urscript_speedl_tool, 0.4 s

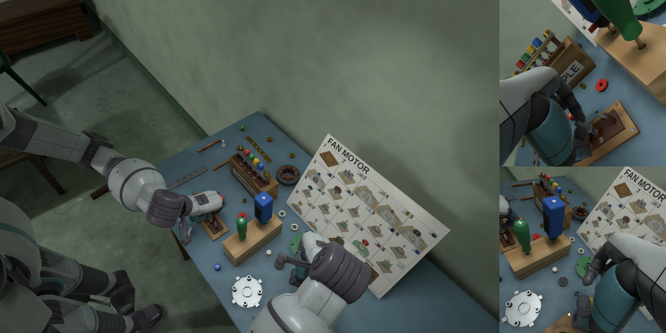R 101 799 298, -29 95 -10, 31 20 93, 8, tips 24 38 133, 26 78 136, 9 54 92. L -152 947 542, -9 97 22, -80 6 -59, 0, tips 24 -43 133, 28 -69 135, 9 -54 87. Base. Camera 999, -1 79 62, 100 2 0

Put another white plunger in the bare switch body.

speedl(in_tool([0.000, 0.000, 0.000, 0.00, 0.00, 0.00]), a=5) # right
rq_move(239) # right
set_thumb([0.000, 0.000, 0.000]) # right
set_index([0.000, 0.000, 0.000]) # right
set_middle([0.000, 0.000, 0.000]) # right
speedl(in_tool([0.004, 0.002, 0.018, 0.00, 0.00, 0.00]), a=5) # left
rq_move(254) # left
set_thumb([0.000, 0.000, 0.000]) # left
set_index([0.000, 0.000, 0.000]) # left
set_middle([0.000, 0.000, 0.000]) # left
set_base([0.000, 0.000, 0.000])
